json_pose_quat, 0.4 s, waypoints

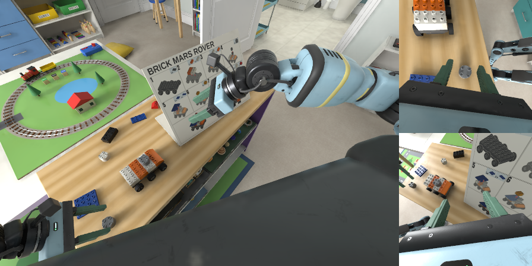R 504 -111 188, 30 67 -68, 91 -41 -1, 73. L 312 216 50, 12 -64 -76, -99 -17 -1, 53. Base. Camera 180 -22 544, 54 -17 -82, -30 -95 0
{"right": {"position": [0.504, -0.111, 0.188], "rotation": [0.221, -0.772, -0.494, -0.334], "gripper": 0.073}, "left": {"position": [0.312, 0.216, 0.050], "rotation": [0.218, 0.717, -0.607, 0.265], "gripper": 0.053}, "base": [0.000, 0.000, 0.000]}

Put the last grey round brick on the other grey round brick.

{"left": {"position": [0.310, 0.216, 0.033], "rotation": [0.220, 0.713, -0.611, 0.264]}}
